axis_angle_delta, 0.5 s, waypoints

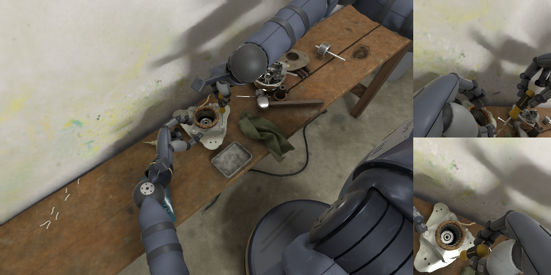R 491 62 195, -6 -3 -100, 95 -29 -5, 15, tips 16 31 125, 23 62 125, 6 61 125, -10 42 58, -22 41 52. L 493 167 147, -7 -96 -29, -98 12 -17, 31, tips 15 -23 124, 24 -70 125, 7 -70 126, -10 -41 66, -22 -39 59. Base. Camera 137 405 783, 41 -33 -85, -66 -75 -3

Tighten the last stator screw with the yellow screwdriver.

right position: 0.0 0.0 0.0; rotation: -0.07 0.00 -1.00 29.9; gripper: 0.0; thumb: 0.0 0.7 -0.2; index: 0.0 -0.3 -0.1; middle: 0.0 -0.2 -0.1; ring: -0.1 0.0 -0.1; little: 0.1 0.0 0.0
left position: 0.2 -5.7 0.5; rotation: -0.70 0.67 0.26 16.2; gripper: 3.1; thumb: -0.1 0.0 0.0; middle: 0.0 0.0 0.0; ring: 0.0 0.0 0.0; little: 0.0 0.0 0.0
base: 0.0 0.0 0.0
